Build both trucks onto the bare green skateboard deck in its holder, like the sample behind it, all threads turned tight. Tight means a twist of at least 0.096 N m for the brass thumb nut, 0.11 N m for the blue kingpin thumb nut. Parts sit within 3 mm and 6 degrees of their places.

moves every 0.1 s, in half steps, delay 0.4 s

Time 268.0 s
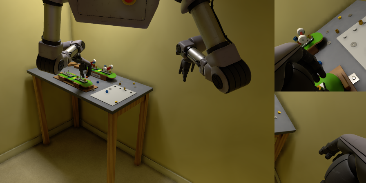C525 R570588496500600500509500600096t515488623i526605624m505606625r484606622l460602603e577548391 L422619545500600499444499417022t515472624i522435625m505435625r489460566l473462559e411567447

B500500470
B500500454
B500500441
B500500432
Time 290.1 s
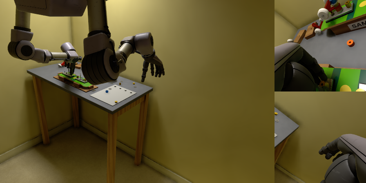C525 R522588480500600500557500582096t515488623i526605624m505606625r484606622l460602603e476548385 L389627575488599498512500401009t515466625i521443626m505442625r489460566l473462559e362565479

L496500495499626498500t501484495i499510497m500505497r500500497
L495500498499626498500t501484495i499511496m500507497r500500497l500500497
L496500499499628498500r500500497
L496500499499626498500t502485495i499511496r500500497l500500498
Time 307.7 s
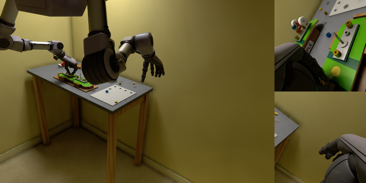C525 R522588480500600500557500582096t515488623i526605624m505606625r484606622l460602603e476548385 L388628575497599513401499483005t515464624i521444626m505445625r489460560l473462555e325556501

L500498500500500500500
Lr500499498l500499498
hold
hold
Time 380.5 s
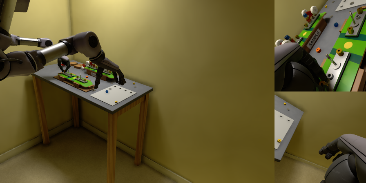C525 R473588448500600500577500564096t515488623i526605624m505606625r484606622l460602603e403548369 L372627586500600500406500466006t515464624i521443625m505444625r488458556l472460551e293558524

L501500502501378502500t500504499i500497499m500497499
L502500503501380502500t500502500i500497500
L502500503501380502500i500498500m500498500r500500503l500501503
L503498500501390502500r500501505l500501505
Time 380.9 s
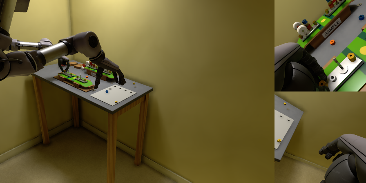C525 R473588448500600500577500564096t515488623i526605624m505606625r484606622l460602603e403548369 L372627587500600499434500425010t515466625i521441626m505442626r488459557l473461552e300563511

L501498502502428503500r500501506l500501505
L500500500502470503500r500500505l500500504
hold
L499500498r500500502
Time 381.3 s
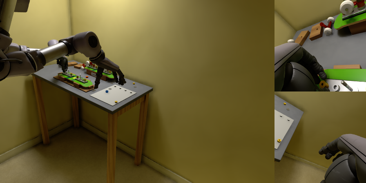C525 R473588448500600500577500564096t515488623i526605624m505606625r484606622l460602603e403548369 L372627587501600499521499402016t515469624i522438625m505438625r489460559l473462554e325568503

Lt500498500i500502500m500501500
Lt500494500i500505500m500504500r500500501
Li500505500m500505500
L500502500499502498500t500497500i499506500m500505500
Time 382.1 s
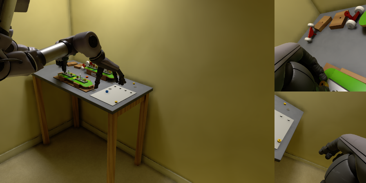C525 R473588448500600500577500564096t515488623i526605624m505606625r484606622l460602603e403548369 L372627587500600500542500409009t515466625i521442626m505442625r489460566l473462559e329569503

L497500500500618500500t501482494i499508497m500506497r500500497
L497500500499616498500t501484494m500506497r500500497l500500498
L498500501499618498500i499509497r500500497l500500498
L498500501500618497500r500500497l500500498
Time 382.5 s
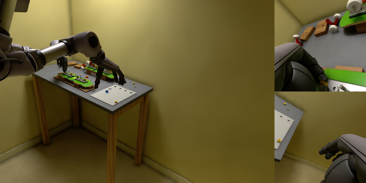C525 R473588448500600500577500564096t515488623i526605624m505606625r484606622l460602603e403548369 L372627587499600500492500400006t516464625i521443625m505444625r489460564l473462558e316567502

L498498501500610497500r500500497l500500498
L498498501499572498500
Lr500499497l500499498
L503498500499506498500
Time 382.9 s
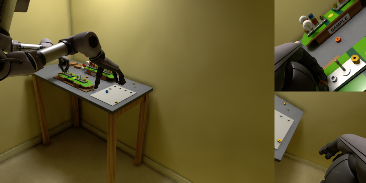C525 R472588448500600500577500564096t515488623i526605624m505606625r484606622l460602603e403548369 L372627586499600500429499430005t516463624i521443625m505444625r489460561l473462555e302563510

hold
Lr500499499l500499499
hold
hold
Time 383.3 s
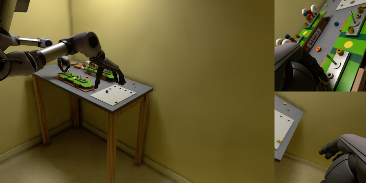C525 R473588448500600500577500564096t515488623i526605624m505606625r484606622l460602603e403548369 L371627587500600500406500465005t516463624i521443626m505444625r488459557l473462553e293558524

L500500500t500492498i500505499m500503499
L500500500500490500500t500499500i500500501m500501500
L501500502498454501500t500501500i500499500m500499500
L501500502498414501500
L502500499501390502500t500500499i500499499m500498499
L502500499501382502500t500500499m500498500
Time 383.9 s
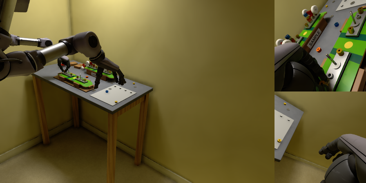C525 R473588448500600500577500564096t515488623i526605624m505606625r484606622l460602603e403548369 L372627587500600500407500463007t515464625i521442626m505443625r488458556l472461552e293558523

L503500500503382500500t501502499i500497499m500496500
L502500503503382500500
L501500502501382502500t500502500i500498500m500499500
L501500502501390502500
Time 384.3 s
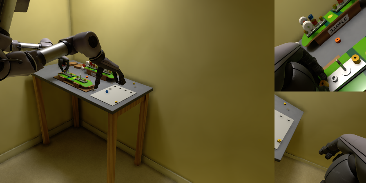C525 R472588448500600500577500564096t515488623i526605624m505606625r484606622l460602603e403548369 L371627587500600499443499418010t515466624i522440626m505442625r488458556l472461552e301563511

L501500502501426502500r500501501l500501501
L500500500m500499500r500501505l500501504
Lr500501505l500501505
Lr500501506l500501505
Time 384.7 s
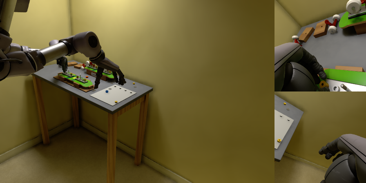C525 R473588448500600500577500564096t515488623i526605624m505606625r484606622l460602603e403548369 L372627587501600500530500405015t516468624i522438625m505439625r488458556l472461552e325568502

Li500502500m500501500r500501506l500501504
Lt500496500i500505500m500504500
hold
L502502499498502501500i499505500m500504501
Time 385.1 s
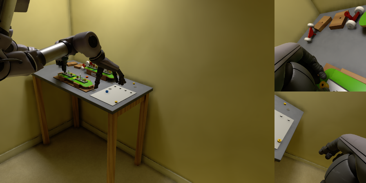C525 R472588448500600500577500564096t515488623i526605624m505606625r484606622l460602603e403548369 L372627587500600500542500409016t515469624i522438625m505438625r489459561l473462556e328569503

L500502500498510501500t500502500i500505500m500504500
L500502500500546500500i500501500m500505500
L499502498500586500500t500496499i500502499m500501499
L498502497500610500500t500489498i500505498m500503498r500499498l500500498
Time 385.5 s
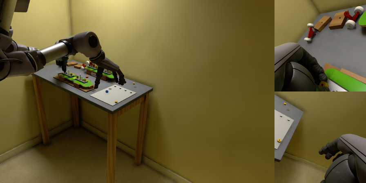C525 R473588448500600500577500564096t515488623i526605624m505606625r484606622l460602603e403548369 L372627587500600500542500409010t515466624i521442625m505442625r489460566l473463559e328569503

L498500497500618500500t501484495i499509496m500505496r500500497
L498498497500618497500t501485495m500506497r500500497l500500497
L497498500500616497500t501485495i499510497m500507497r500500497
L498498501499616498500r500500497l500500498
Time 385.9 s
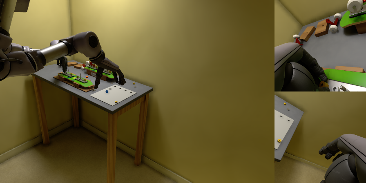C525 R472588448500600500577500564096t515488623i526605624m505606625r484606622l460602603e403548369 L372627587499600499504500400008t516467624i521443626m505444625r489460566l473463559e322568502

L498498501500608500500r500500497l500500498
L498498501499570498500r500500497l500500498
L500498500499528498500
L500498500499506498500m500506497r500499497l500499498
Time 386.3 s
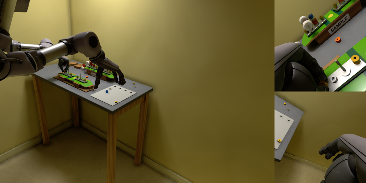C525 R472588448500600500577500564096t515488623i526605624m505606625r484606622l460602603e403548369 L372627586499600500422499437005t515465624i521444626m505445624r489460561l473463556e298562515

Lt502488496i499508496m500505498
Lt501490497i499507497m500503498l500499498
Lt501492498i500505498m500503499r500499499
Lt500497500i500502500m500501500r500500501l500500501
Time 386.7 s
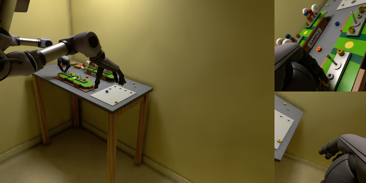C525 R473588448500600500577500564096t515488623i526605624m505606625r484606622l460602603e403548369 L372627587500600501407500464005t515465624i521444626m505445625r489460558l473463554e293559523

L500500500500492500500t500500499i500500501m500501500
L500500500500454500500t500500499m500500499
L500502500498412501500t500500499i500500499m500499499
L500502497500390500500t500501500i500499499
L500500500501382502500t500503500i500497499m500497500
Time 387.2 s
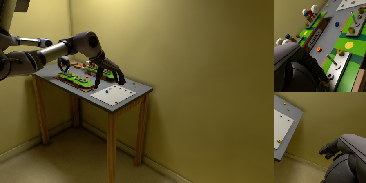C525 R473588448500600500577500564096t515488623i526605624m505606625r484606622l460602603e403548369 L372627586500600500406500465007t515466624i521444626m505444625r488458556l473461552e293558524

L500498500501382502500t500504500i500497499m500496500
L503500500501384502500t500502500i500497500
L504500502501382502500t500499500i500497500m500498500r500501503l500501502
L502500503501388502500r500501505l500501504
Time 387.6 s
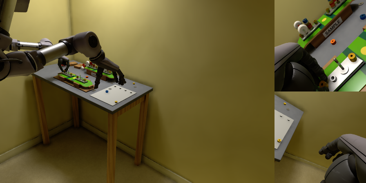C525 R473588448500600500577500564096t515488623i526605624m505606625r484606622l460602603e403548369 L372627587500600499434499424010t515467624i521442626m505443625r488459557l473462553e301563511

L501498502501426502500r500501506l500501505
Lm500499501r500500505
L499500498500494503500l500500502
Li500501500r500500502
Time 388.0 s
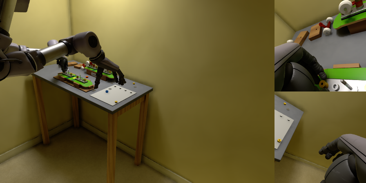C525 R473588448500600500577500564096t515488623i526605624m505606625r484606622l460602603e403548369 L372627587501600499510499401016t515470624i522438626m505439625r488459558l473462554e320568502

L501500502l500500501
hold
hold
hold
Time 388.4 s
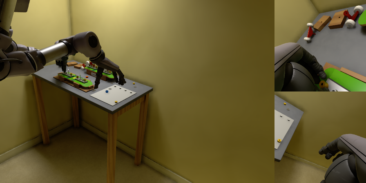C525 R472588448500600500577500564096t515488623i526605624m505606625r484606622l460602603e403548369 L372627587500600500542500409016t515469624i522437625m505438626r489460565l473463559e329569503

L497502500
hold
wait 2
Li500502500m500502500
L502500499500502500500t500497501i500505500m500506500
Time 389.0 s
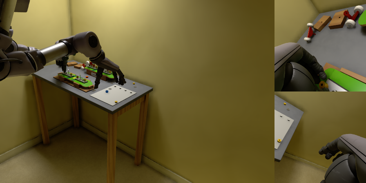C525 R473588448500600500577500564096t515488623i526605624m505606625r484606622l460602603e403548369 L372627587500600500542500409016t515469624i522438625m505438626r489460566l473463559e328569503

Li500505500
L500500500500510500500t500496501i499505500m500506500
L500500500500546500500t500494500i500501500m500501500
L499500498500586500500t501495498i500502499m500503498
L498502497500610500500t501489496i500505498m500505497r500500498l500499498
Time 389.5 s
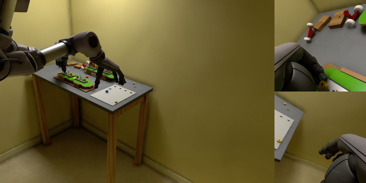C525 R473588448500600500577500564096t515488623i526605624m505606625r484606622l460602603e403548369 L372627587500600500541500409010t515467625i521442626m505442626r489460566l473463559e328569503

L497500500502616499500t501485494i499509497m500508496r500500497l500500497
L497500500500614497500t501485494m500508496r500500497
L497500500499614498500t501485495i499509497r500500497l500500498
L497498500499616498500r500500497l500500498
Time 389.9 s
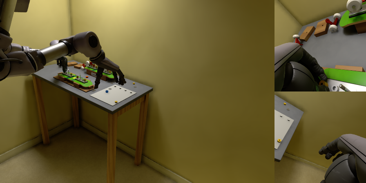C525 R473588448500600500577500564096t515488623i526605624m505606625r484606622l460602603e403548369 L372627587499600499502499400007t515465625i521442626m505443626r489460566l473463559e321568502

L498498501499608498500i499510496r500500497l500500498
L498498501500572497500
L500498500500530497500m500507497r500499497l500499498
hold
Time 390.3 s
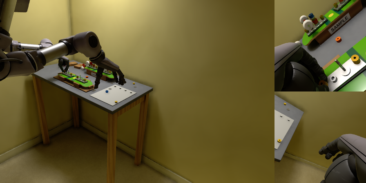C525 R472588448500600500577500564096t515488623i526605624m505606625r484606622l460602603e403548369 L371627587499600500430499429005t515464624i521443626m505444625r489460562l473462556e302563510

Lt500487495i499508497m500505498r500499498l500499498
Lt500489497i500506498m500504499r500499498l500499498
Lr500499499
L501498502r500499499l500499499
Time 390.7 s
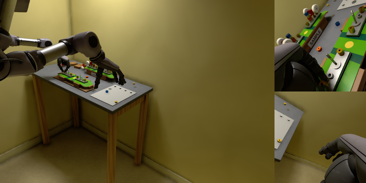C525 R473588448500600500577500564096t515488623i526605624m505606625r484606622l460602603e403548369 L371627586501600501407501464005t515464624i521444625m505445625r488459558l473462553e293558523

Lr500499499l500499499
hold
hold
Lt501492497i500505498m500504498
L500498500498492501500t500497499i500502499m500501499
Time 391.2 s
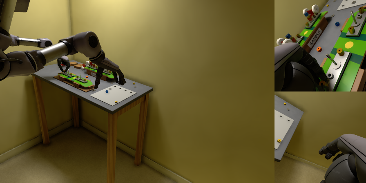C525 R473588448500600500577500564096t515488623i526605624m505606625r484606622l460602603e403548369 L371627586501600500407501464006t515464625i521443625m505445626r488458556l472460551e293558524

L500498500498454501500t500501500i500499500m500499500
L501500502501414502500
L502500499501390502500t500501500m500499500
L501500502501386502500i500499500m500499500
L501500502501382502500t500503500i500497500m500497500
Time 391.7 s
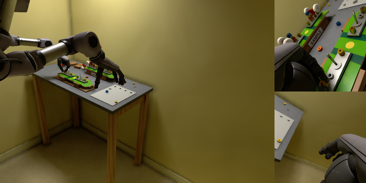C525 R472588448500600500577500564096t515488623i526605624m505606625r484606622l460602603e403548369 L371627587500600500409500459007t515465625i521442625m505444626r488457555l472460551e293558523

L501500502503384500500t500504500i500495500m500496500
L503500500503382500500i500497500m500496500r500501501l500501501
L501500502501390502500t501500500r500501505l500501504
L501498502501428502500r500501506l500501505
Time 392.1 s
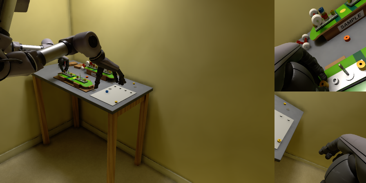C525 R472588448500600500577500564096t515488623i526605624m505606625r484606622l460602603e403548369 L371627587500600499470499405012t514468625i522440626m505442626r488457555l472460551e310566504

Lr500500506l500501505
L497502500500494503500t500499500i500501500r500501505l500501504
Lr500501504l500501503
Lr500501503l500501502
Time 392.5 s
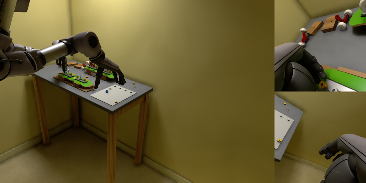C525 R473588448500600500577500564096t515488623i526605624m505606625r484606622l460602603e403548369 L372627587501600500539500408017t515470625i522437626m505438626r488459560l473461554e327568503

Lt500497500i500503500m500503500
Lt500494500i499506500m500506500l500500501
L500500500500502500500t500494500i499506500m500506500
Lt500499499i499507499m500506499
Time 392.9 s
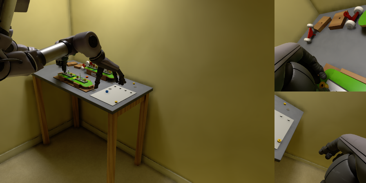C525 R473588448500600500577500564096t515488623i526605624m505606625r484606622l460602603e403548369 L372627587500600500541500409016t515469625i522438626m505438626r489460565l473462558e328569503

L500500500500510500500t500497499m500502499
L499502498499546498500t501490497m500504498r500500499l500500499
L498502497499586498500t502483495i500505498m500506497r500500497l500500497
L498502497500610500500t502480494i499508497m500508496
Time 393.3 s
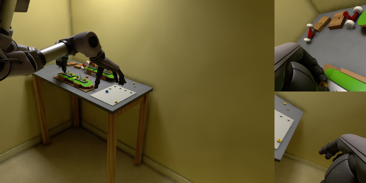C525 R473588448500600500577500564096t515488623i526605624m505606625r484606622l460602603e403548369 L372627587500600500540500409008t515466625i521443626m505443626r489460566l473463559e328569503

L496500498501614502500t501482494i499509496r500500497l500500497
L497500500500614500500r500500497
L497500500499616498500l500500498
L497500500499616498500r500500497l500500498
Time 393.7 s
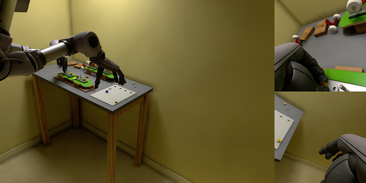C525 R473588448500600500577500564096t515488623i526605624m505606625r484606622l460602603e403548369 L372627587500600499492499400005t515464625i521444626m505444625r489460563l473462557e316567502

L497500500500610497500
L498498501500572497500r500499497l500499498
L498498501
L498500501500506500500
